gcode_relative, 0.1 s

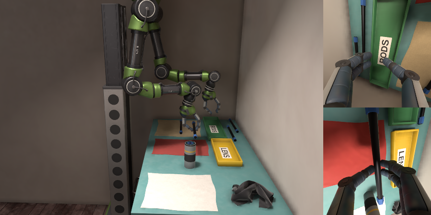R 345 -141 922, 34 -1 -94, 94 0 34, 10, tips 0 -13 144, 12 14 146, -12 14 146. L 491 131 945, 32 0 -95, -95 0 -32, 24, tips 0 21 146, 12 -20 147, -12 -20 147. Base. Camera 242 -1634 1491, -5 96 -28, 100 5 -1

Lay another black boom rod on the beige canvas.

T1 G91 G1 X-11.5 Y14.6 Z2.3 A0.0 B-0.6 C-0.2 S0.0
T2 G91 G1 X18.4 Y-6.6 Z2.3 A-0.1 B0.6 C0.0 S23.7
